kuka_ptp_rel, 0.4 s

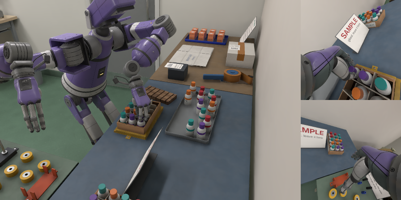R joints 124 112 -66 115 -100 86 -150, 330 -540 273, 0 0 -100, 86 -50 0, 96, tips 15 -12 123, 21 106 124, 4 106 125, -13 107 122. L joints 137 -1 -115 105 60 -57 97, 450 -160 94, 1 -2 -100, -91 42 -2, 20, tips 15 -27 125, 25 -61 126, 6 -64 126, -10 -42 56. Torso joints 407. Base. Camera 1018 -839 741, -51 68 -53, 81 59 -2

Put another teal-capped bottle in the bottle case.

R: PTP_REL {A1 0.01, A2 -0.10, A3 0.08, A4 -0.10, A5 0.00, A6 0.07, A7 -0.02}
L: PTP_REL {A1 2.30, A2 7.58, A3 0.17, A4 -4.78, A5 7.98, A6 8.50, A7 -19.14}
L: GRIP(38.2)
L: SET_thumb({thumb_x -0.2, thumb_y 6.8, thumb_z 0.0})
L: SET_index({index_x -1.0, index_y -10.9, index_z -1.0})
L: SET_middle({middle_x 0.0, middle_y -7.9, middle_z 0.1})
L: SET_ring({ring_x 0.0, ring_y 1.9, ring_z 8.0})
